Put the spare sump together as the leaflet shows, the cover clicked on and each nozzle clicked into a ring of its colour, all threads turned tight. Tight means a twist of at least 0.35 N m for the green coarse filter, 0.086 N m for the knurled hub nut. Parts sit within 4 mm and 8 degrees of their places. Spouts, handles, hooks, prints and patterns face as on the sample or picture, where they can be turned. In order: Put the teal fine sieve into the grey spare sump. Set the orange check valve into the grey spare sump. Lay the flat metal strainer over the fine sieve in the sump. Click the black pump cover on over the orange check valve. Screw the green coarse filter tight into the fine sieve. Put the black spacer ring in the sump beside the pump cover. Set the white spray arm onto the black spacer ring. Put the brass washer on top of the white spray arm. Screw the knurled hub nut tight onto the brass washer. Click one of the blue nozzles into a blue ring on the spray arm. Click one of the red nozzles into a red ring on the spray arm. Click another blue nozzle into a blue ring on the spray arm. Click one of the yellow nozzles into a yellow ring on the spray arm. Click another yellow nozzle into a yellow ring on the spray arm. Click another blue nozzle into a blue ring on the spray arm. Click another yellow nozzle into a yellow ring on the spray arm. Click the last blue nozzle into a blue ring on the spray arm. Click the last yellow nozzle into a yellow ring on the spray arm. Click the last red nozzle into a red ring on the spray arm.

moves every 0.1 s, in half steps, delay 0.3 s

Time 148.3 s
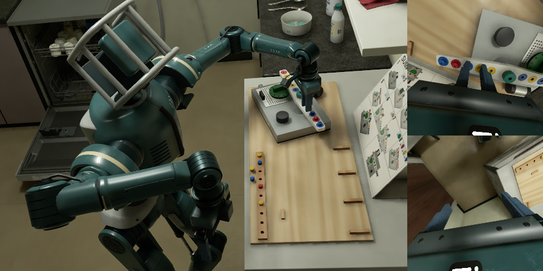C542 R478724414500600499537501593110e405668401 L554771575501600500476500597022e499725626

L441532403
L441532403
L443530404e541524444
L443530404e540528439
L443530404
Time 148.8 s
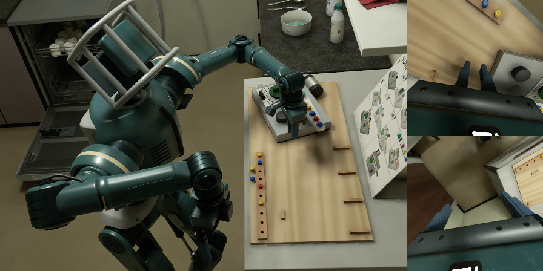C542 R478724414500600499537501593110e405668401 L538779548501600500476500597022e507732617

L441532403
L442530405
L442530405
L443530406
L447528411
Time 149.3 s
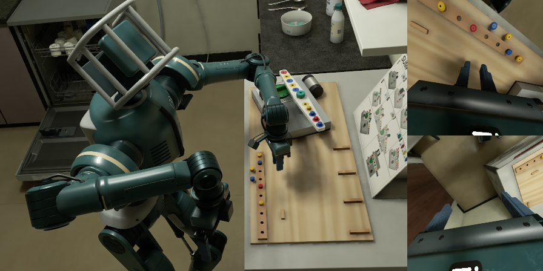C542 R478724414500600499537501593110e405668401 L522788522501600500476500597022e517741596

L457522429
L470514450
L483508475
hold
hold
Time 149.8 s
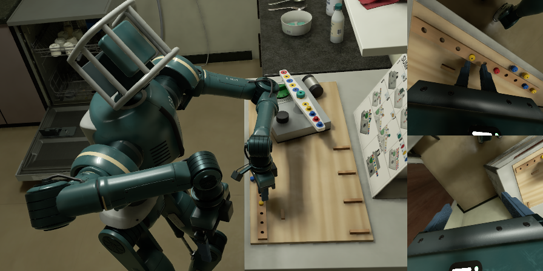C542 R478724414500600499537501593110e405668401 L509794501500600500476500597022e520749574

hold
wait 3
L501500502
hold
hold
hold
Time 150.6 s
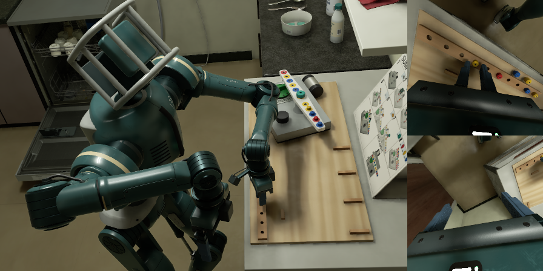C542 R478724414500600499537501593110e405668401 L509794500500600500476501597022e520749574

L500510500
L498518501
L498522501
L500518500
L500512500
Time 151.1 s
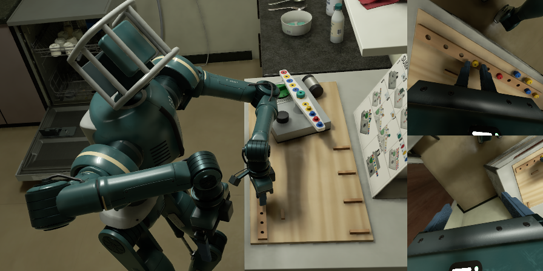C542 R478724414500600499537501593110e405668401 L509796500501600500476501597022e520750574

L500506500500500500478
hold
hold
hold
L502498499
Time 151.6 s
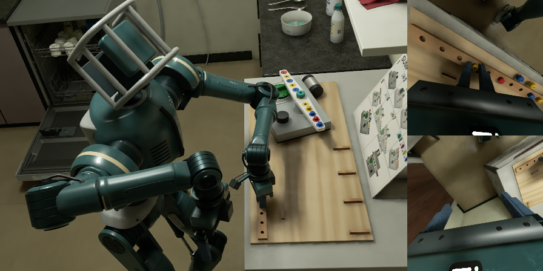C542 R478724414500600499537501593110e405668401 L509799500500600500476500597014e519751574

L502486499
L503472503
L514456528
L529446555
L544452581
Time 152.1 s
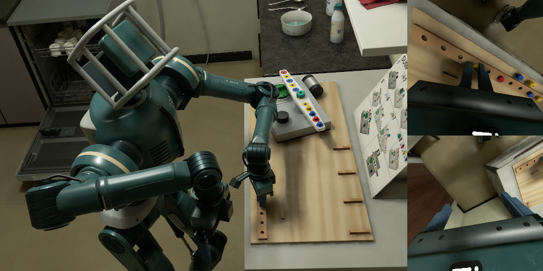C542 R478724414500600499537501593110e405668401 L509796500501600499476501597013e520750574

L552464598
L555472603
L556474605
L557476604
L557476604
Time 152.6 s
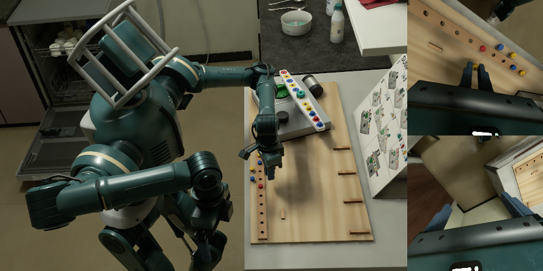C542 R478724414500600499537501593110e405668401 L520785522500600499476501597013e517740597

L556476605
L556474605
L556474605
L557476604
L556476605
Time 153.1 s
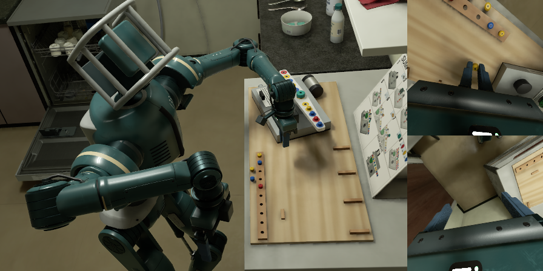C542 R478724414500600499537501593110e405668401 L536778551500600499476501597013e505730620

L555476603
L556476602
L552480598
L538498575
L526514549
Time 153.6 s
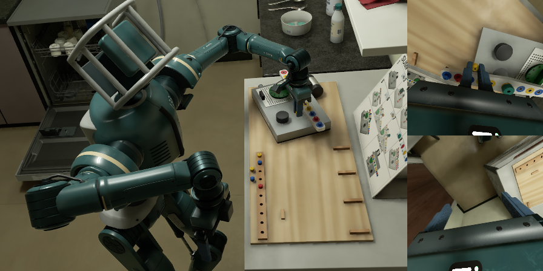C542 R478724414500600499537501593110e405668401 L551771580501600499476501597013e495724629

L514514522
hold
hold
hold
L500500500
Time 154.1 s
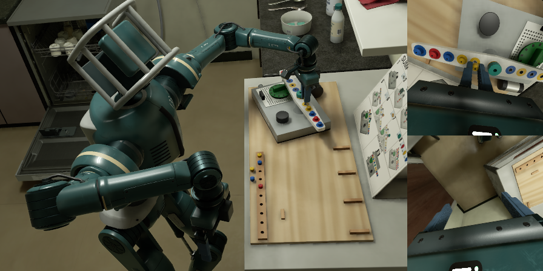C542 R478724414500600499537501593110e405668401 L557772592501600500476500597013e493723631

hold
L500504500
L500508500
L500512500
L500512500
L499514498
L499518498
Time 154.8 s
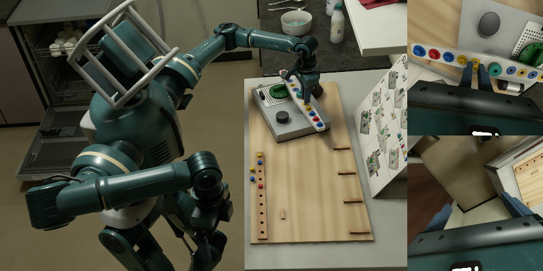C542 R478724414500600499537501593110e405668401 L557773591501600500476500597013e493723631

L498522501
L498528501
L500534500
L500540500
L500542500
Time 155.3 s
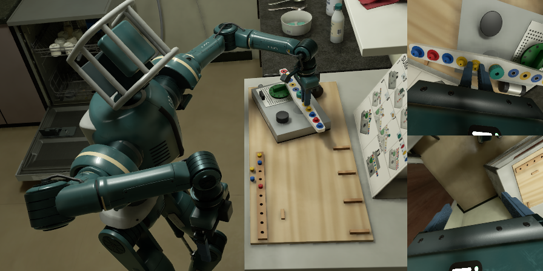C542 R478724414500600499537501593110e405668401 L557775591502600500476501597013e493723631

L500538500
hold
hold
L498524501
L500512500
L500504500
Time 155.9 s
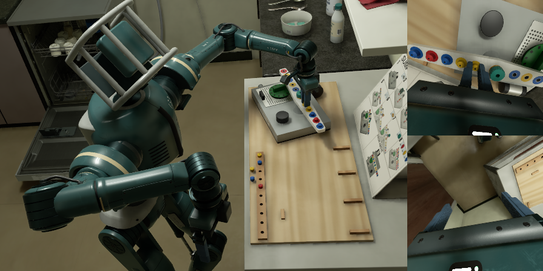C542 R477724414500600499537501593110e405668401 L557776591502600500476501597013e493724631

L500500500498502501510
L500498500500500500506
hold
hold
L500498500
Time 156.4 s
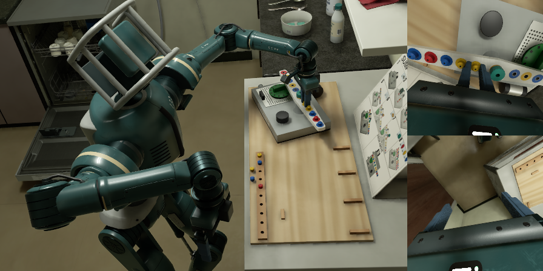C542 R478724414500600499537501593110e405668401 L557776591501600500476501597020e493724631

L500486500
L497474497500500500504
L484474482
L467484462
L449504441
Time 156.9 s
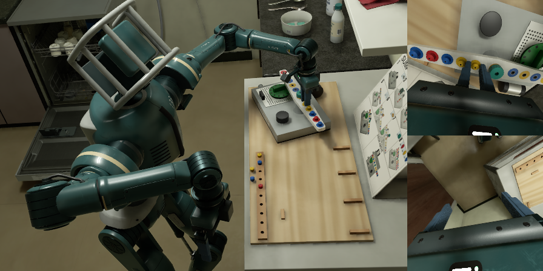C542 R478724414500600499537501593110e405668401 L557773591501600500476500597021e493723631

L435524424
L431534417
L430536415
L428536417e519512486
L428536417
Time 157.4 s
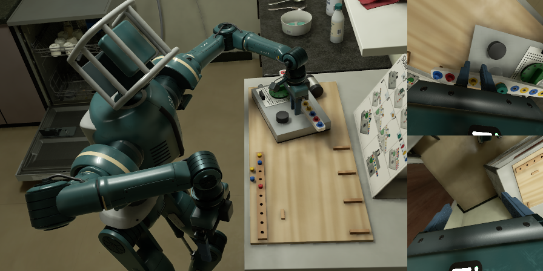C542 R478724414500600499537501593110e405668401 L543775574501600500476500597023e493724631

L430534415
L430536415
L430536415
L428536417
L431534420
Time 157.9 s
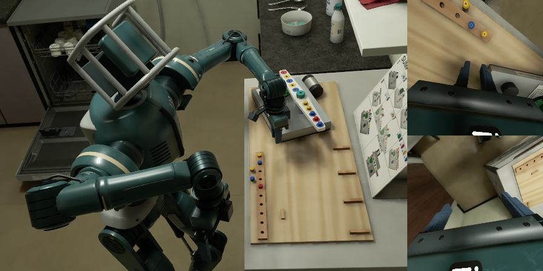C542 R478724414500600499537501593110e405668401 L524785551501600500476500597023e501731623

L435532424
L447526438
L462518456
L482510479
hold
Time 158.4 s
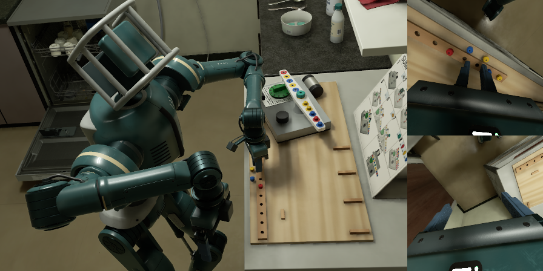C542 R478724414500600499537501593110e405668401 L506794530501600500476500597023e512744605

L500500500
hold
L500502500
L500510500
L501518502
L501520502
